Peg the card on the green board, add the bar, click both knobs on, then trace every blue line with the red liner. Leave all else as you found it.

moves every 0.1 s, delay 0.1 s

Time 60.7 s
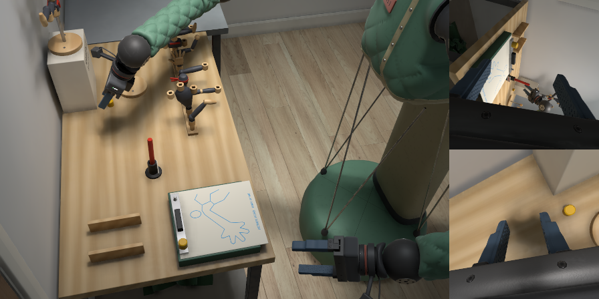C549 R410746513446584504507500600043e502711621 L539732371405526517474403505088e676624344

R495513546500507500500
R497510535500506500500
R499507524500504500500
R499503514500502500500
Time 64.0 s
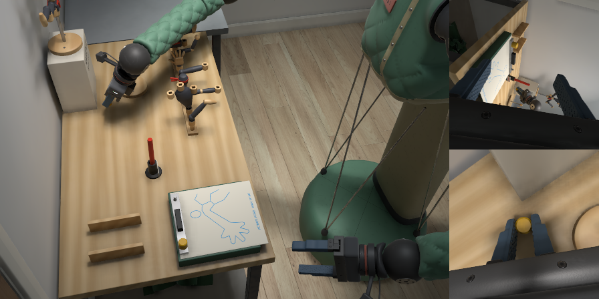C549 R409757517447585509517500599021e503716619 L539732371405526517474403505088e676624344

R511477452500497500500
R513478452500493500500
R514478453499490500500
R517476453499487500500
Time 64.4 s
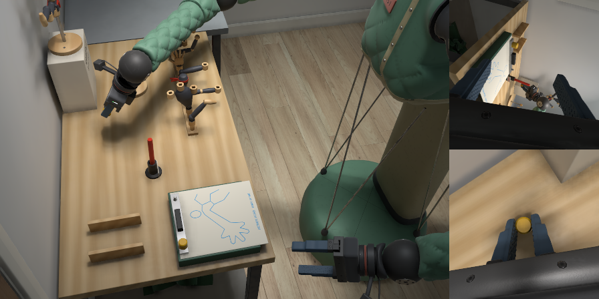C549 R414748497447585505510500600021e500713605 L539732371405526517474403504088e676624344

R519476454500485500500
R520476456500483500500
R522476456499482500500
R525478458499482500500
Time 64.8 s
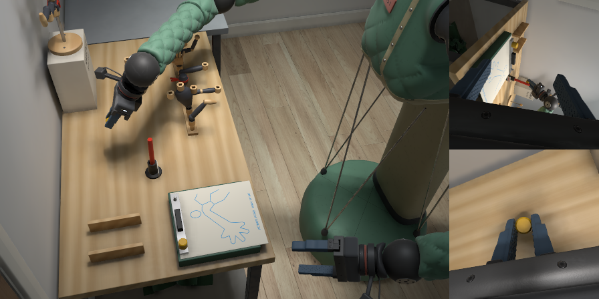C549 R422739476447585493486500599021e497708596 L539732371405526517474403505088e676624344

R528479458499481500500
R530484458500481500500
R533490458500482500500
R535498460499484500500
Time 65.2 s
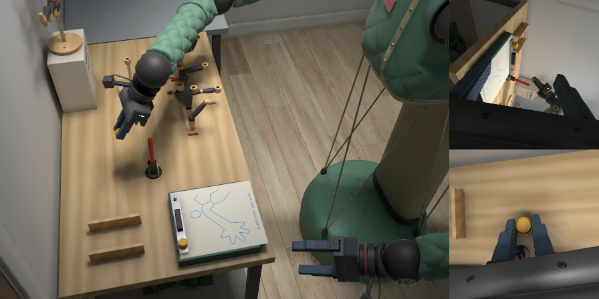C549 R432732460450585480463500593021e496706590 L539732371405526517474403505088e676624344

R537505462499485500500
R537512465500488500500
R538517468500492500500
R539523470
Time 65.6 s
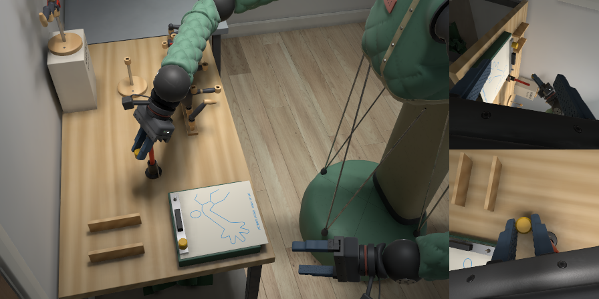C549 R447734443456585470444500583021e497708582 L539732371405526517474403505088e676624344

R535526474499498500500
R531525478
R527522484
R520516489
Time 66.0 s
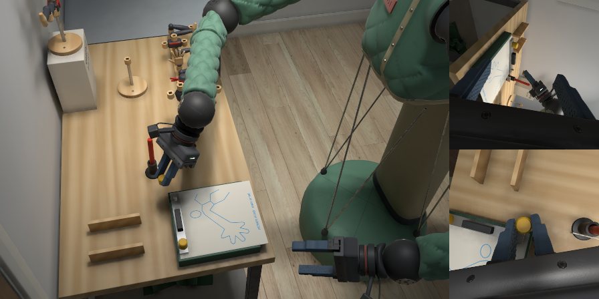C549 R462745431457584468440500580021e501714574 L539732371405526517474403504088e676624344

R512510494
R506504497
R502499500
hold
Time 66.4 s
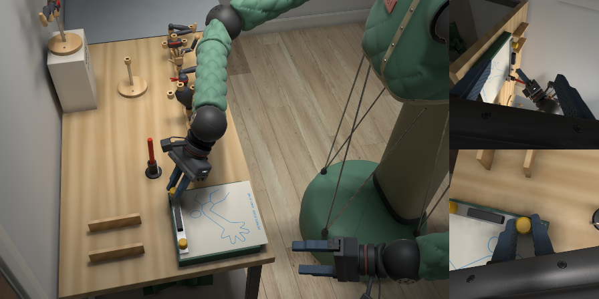C549 R468751427457584468440500580021e503718571 L539732371405526517474403505088e676624344

hold
R501501502
R501503502
R501505501
R501506501
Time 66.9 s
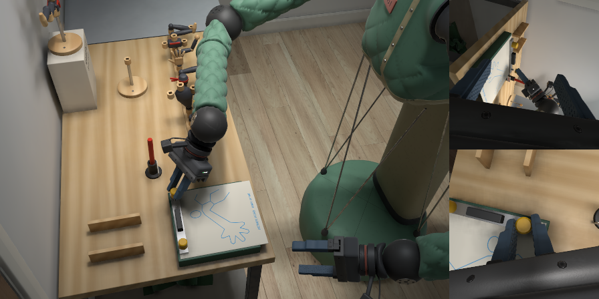C549 R468752427457584468440500580021e503718571 L539732371405526517474403505088e676624344

R501506501
R501506501
R501507501
R501509501
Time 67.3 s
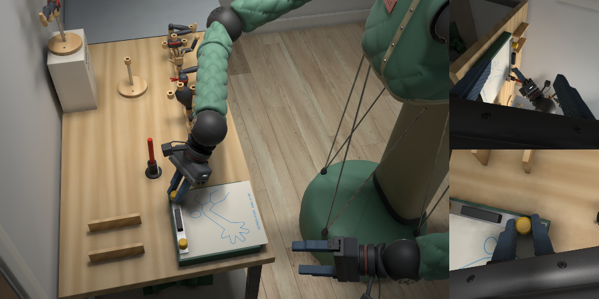C549 R468756427457584468440501580021e504720571 L539732371405526517474403505088e676624344

R501510501
R501512501501500500500
R501513501
hold
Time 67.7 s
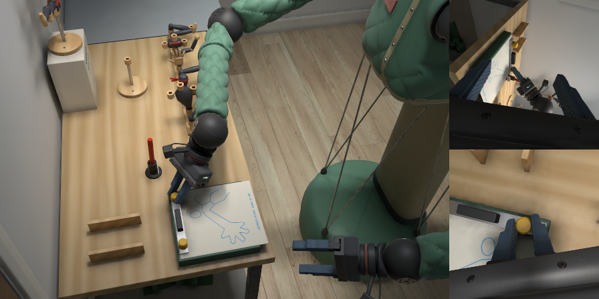C549 R468757427456584467440500580021e504720571 L539732371405526517474403505088e676624344

R501510501
R501506501
R501502501
R501500501
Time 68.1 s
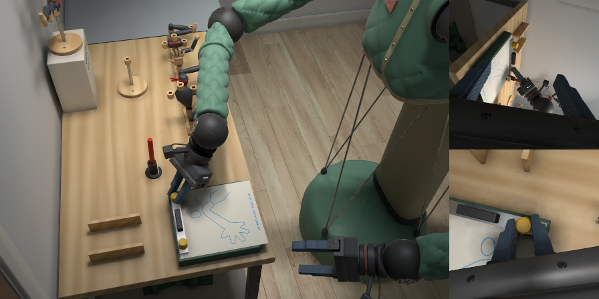C549 R468757427456584468440500580021e504720571 L539732371405526517474403504088e676625344

R501499501
hold
hold
hold
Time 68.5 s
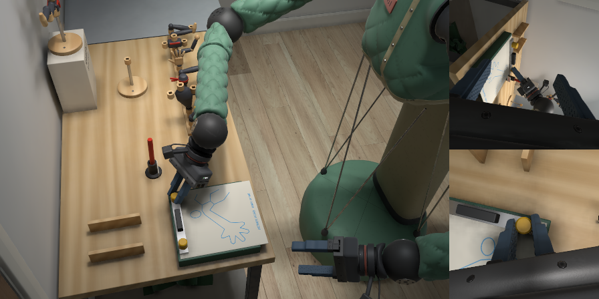C549 R468757427457584468440500580021e504720571 L539732371405526517474403505088e676624344

hold
hold
R501499501500500499510
R501497501500500499506
R502494502499500499521
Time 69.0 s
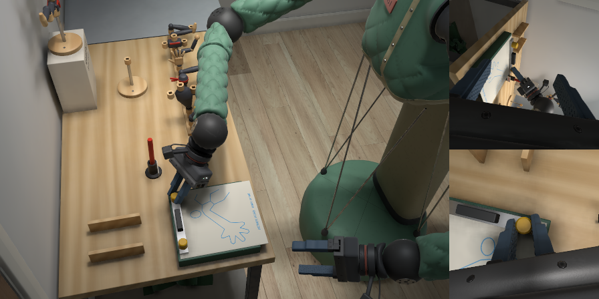C549 R468757427457585469440499580031e504720570 L539732371405526517474403505088e676624344

R503488506
R505483513500500500519e499499504
R507477522501500499500
R508474532501500499505
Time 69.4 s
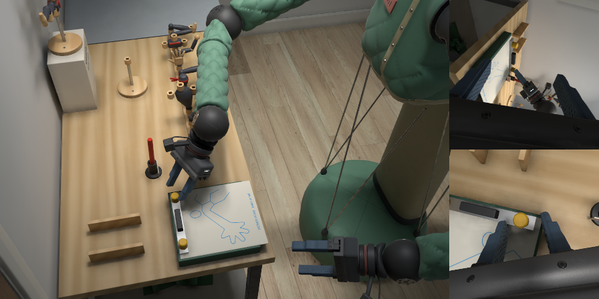C549 R470751432458585469440500580046e502719575 L539732371405526517474403505088e676624344

R505473541501500499500
R501476546501500498505
R493480548501500498500
R485485545501499498500
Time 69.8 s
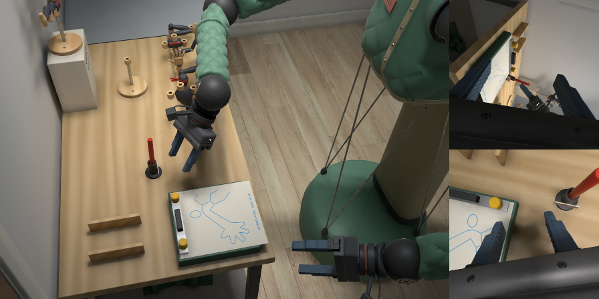C549 R471741448459586469440500580056e500716587 L539732371405526517474403505088e676624344

R478494537
R474501529501500498500
R477508517
R481511507
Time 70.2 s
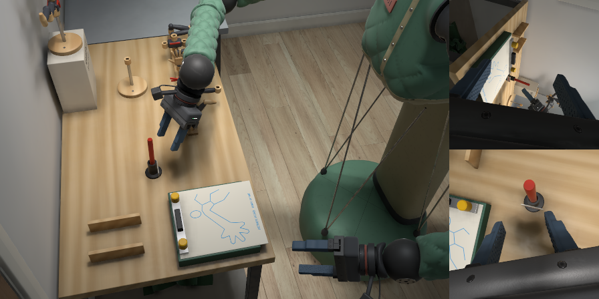C549 R460741463462587470440501580056e499713603 L539732371405526517474403505088e676624344

R486510501501500500500
R492506498
hold
hold
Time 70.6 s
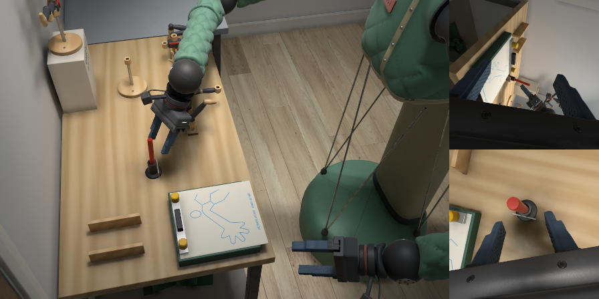C549 R455745462462588471440500580056e500713602 L539732371405526517474403504088e676624344

R501498501
hold
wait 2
R497504498500500500497
R492511495500500500491
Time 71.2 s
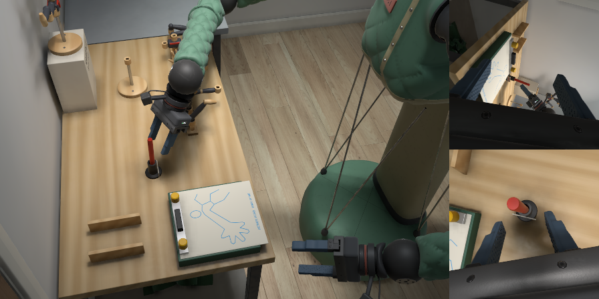C549 R455745462462588471440500580056e500713601 L539732371405526517474403505088e676624344

R488517491
R487518490499500500497e503511482
R490513493
R494507496
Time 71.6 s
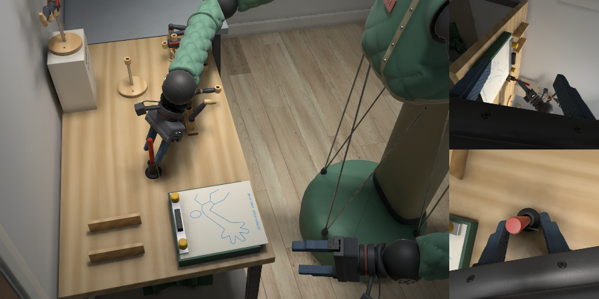C549 R450753458462588471440501580044e501717596 L539732371405526517474403504088e676624344

R497501499500500501500
R500499501
hold
R501498501500500500460
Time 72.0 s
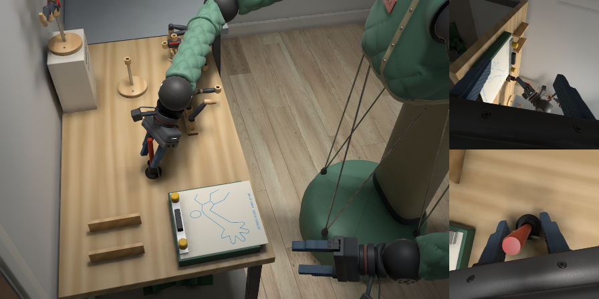C549 R449754457461588471440500580044e501717596 L539732371405526517474403505088e676624344

R500499501500500500460
R500498501500500500460
R501498501
hold
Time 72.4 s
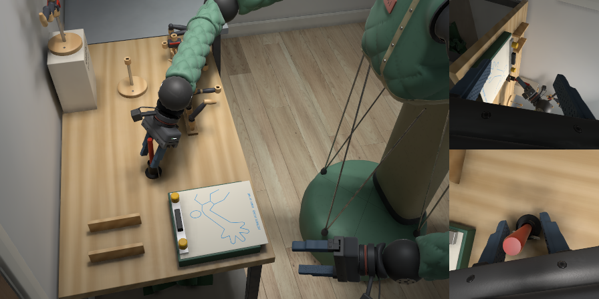C549 R449754457462588471440500580044e501717596 L539732371405526517474403505088e676624344

hold
R501498501500500500471
hold
hold
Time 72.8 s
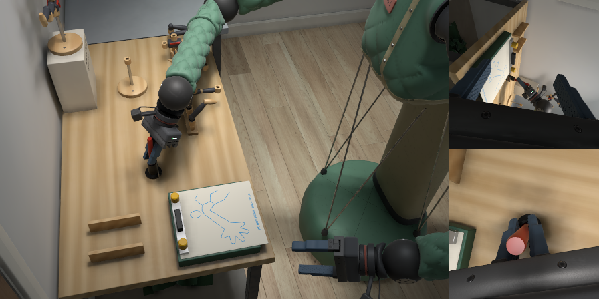C549 R449754457462588471440500580013e501717595 L539732371405526517474403505088e676624344

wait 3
R501495502
R501490502
R501482501
R503476499
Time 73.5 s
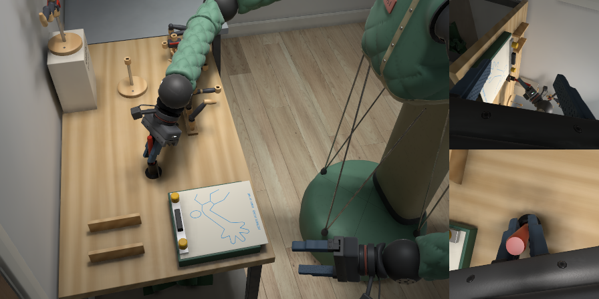C549 R449751457462588471440500580013e500716596 L539732371405526517474403505088e676624344

R509472495500498500500
R516472490500496500500
R525476482500494499500
R532482476500492499500
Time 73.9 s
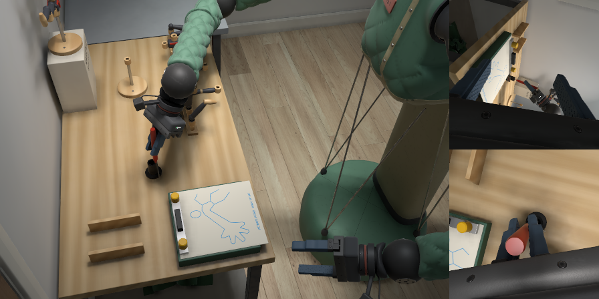C549 R455739453463588469436500577013e498710592 L539732371405526517474403505088e676624344

R539491471501490499500
R542498469501489499500
R539505471501490499500
R537510473500491499500
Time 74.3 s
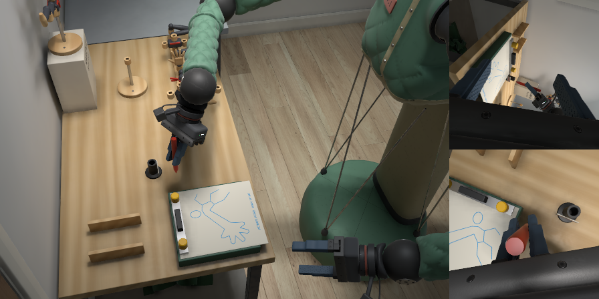C549 R471739440469589466425500566013e498710583 L539732371405526517474403504088e676624344

R530513479500492499500
R522513485500494499500
R513509492
R506506497500498500500
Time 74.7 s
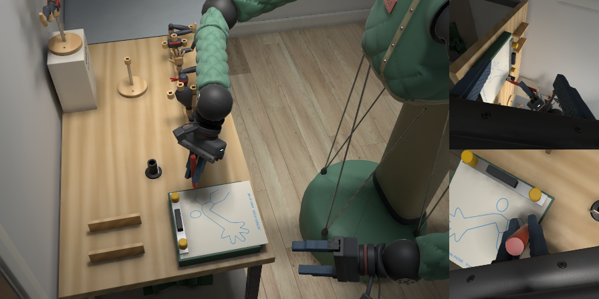C549 R481744432473589464420500560013e500714577 L539732371405526517474403505088e676624344

hold
hold
hold
R500501502501501500500
R500504503501501499500
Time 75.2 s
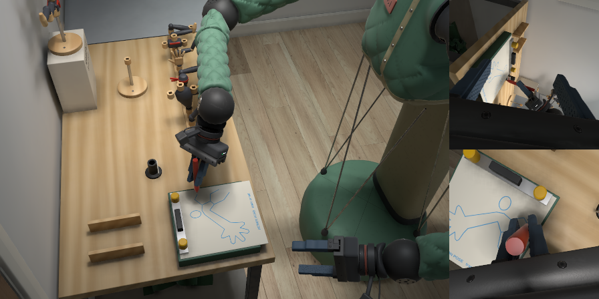C549 R481745432474589464419500559013e500714577 L539732371405526517474403505088e676624344

R501504502501500499500
R501502501
R501500501
R500501501
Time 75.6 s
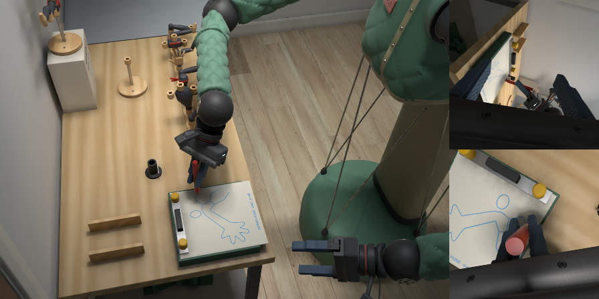C549 R481747432475590465419500559013e500714577 L539732371405526517474403505088e676624344

R499501496
R497501491
R496501489
R497501489e504504484
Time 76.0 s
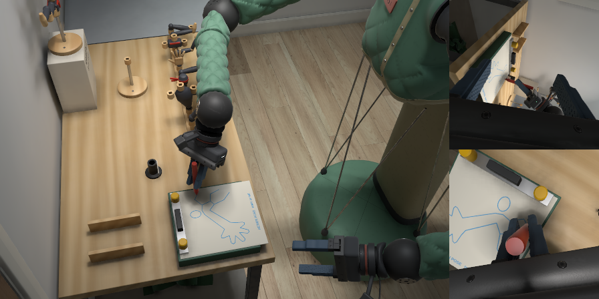C549 R481747430475590465419500559013e500714575 L539732371405526517474403505088e676624344

R501501492
R506501494
R509501494
R511501493
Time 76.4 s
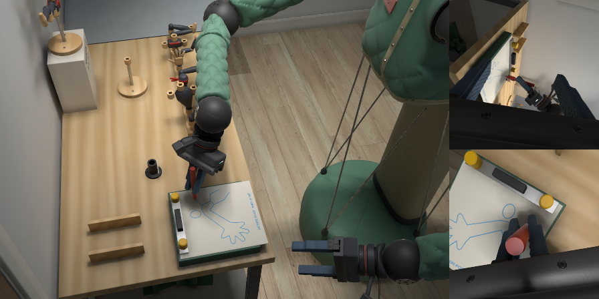C549 R480747427474590466420500559013e501714571 L539732371405526517474403505088e676624344

R511501493
R510501493
R506501492
R503501490
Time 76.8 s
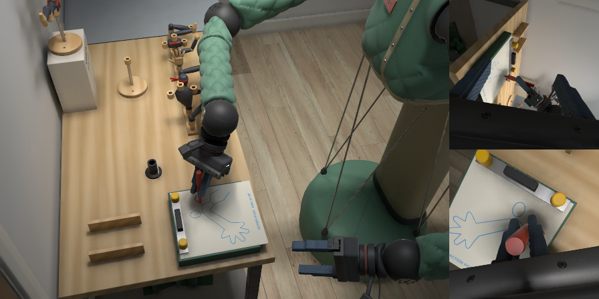C549 R484747424474590465419500559013e501714568 L539732371405526517474403505088e676624344

R501501489
R502501489
R504501489
R507501490
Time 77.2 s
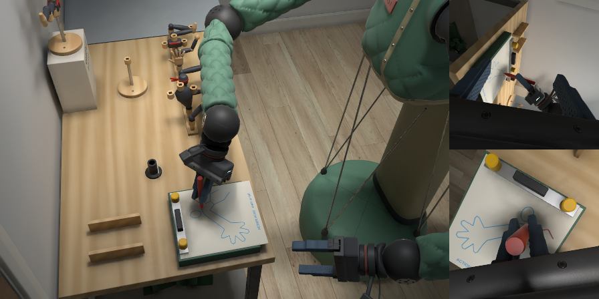C549 R485747419474590466419500559013e502714562 L539732371405526517474403505088e676624344

R509501491
R510501491
R510501492
R511501493
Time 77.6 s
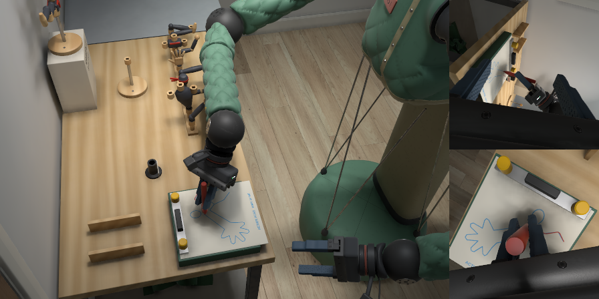C549 R487747415474590465419500559013e503714560 L539732371405526517474403505088e676624344

R512501493
R512501492
R512501492
R511501493
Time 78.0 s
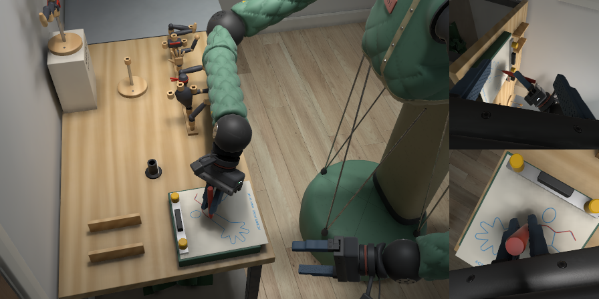C549 R492747411474590465419500559013e504714555 L539732371405526517474403505088e676624344

R511501493
R512501492
R512501492
R511501492
